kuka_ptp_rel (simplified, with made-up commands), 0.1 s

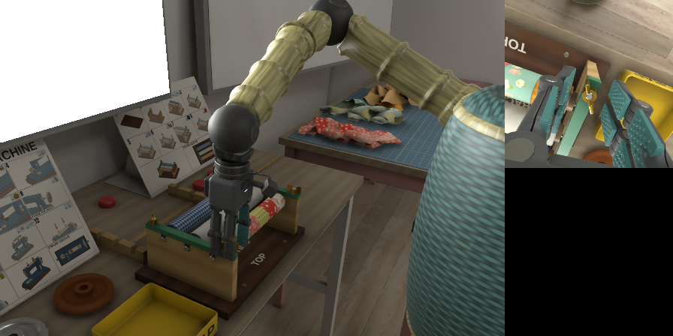R joints 116 2 78 111 -69 -71 -89, 478 253 895, 0 1 -100, -19 98 1, 42. Torso joints 501. Base. Camera 19 851 1394, 52 -75 -41, -81 -58 4

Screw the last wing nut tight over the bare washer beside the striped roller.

PTP_REL {A1 1.38, A2 -0.26, A3 -1.18, A4 0.09, A5 1.03, A6 1.46, A7 9.99}
GRIP(8.3)
